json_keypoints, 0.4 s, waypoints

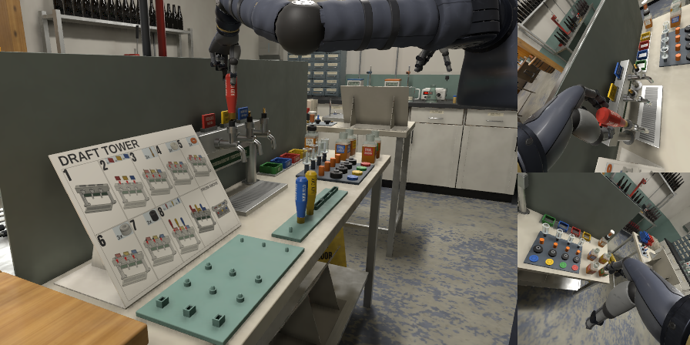R 419 -379 1226, 0 0 -100, 100 0 0, 96, tips 15 -12 123, 21 106 124, 4 106 125, -13 107 122, -28 104 102. L 615 388 1199, 0 0 -100, -90 44 0, 38, tips 15 -21 124, 24 -73 125, 6 -73 125, -10 -41 63, -21 -39 57. Base. Camera -282 1060 1233, 73 -63 -26, -65 -76 0
{"right": {"points": [418.9, -378.7, 1346.5, 360.9, -378.8, 1226.5, 476.9, -378.7, 1226.5], "thumb": [15.0, -12.0, 123.1], "index": [21.1, 105.6, 124.2], "middle": [4.0, 106.3, 125.3], "ring": [-12.5, 106.7, 121.6], "little": [-28.1, 104.4, 102.2]}, "left": {"points": [615.2, 388.6, 1318.5, 588.9, 400.9, 1198.6, 640.7, 375.4, 1198.5], "thumb": [15.0, -20.5, 124.3], "index": [23.8, -73.2, 125.3], "middle": [5.9, -73.3, 125.5], "ring": [-9.6, -40.5, 63.1], "little": [-21.3, -39.1, 56.7]}, "base": [0.0, 0.0, 0.000]}

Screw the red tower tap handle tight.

{"right": {"points": [420.2, -379.0, 1346.3, 362.1, -379.0, 1226.3, 478.1, -379.0, 1226.2]}, "left": {"points": [616.4, 387.7, 1319.2, 592.6, 377.4, 1199.3, 639.4, 397.2, 1199.1], "thumb": [15.0, -25.5, 124.3], "index": [23.8, -68.2, 125.3], "middle": [5.9, -68.3, 125.5], "ring": [-9.6, -39.9, 66.4], "little": [-21.5, -39.1, 59.9]}, "base": [0.0, 0.2, 0.000]}
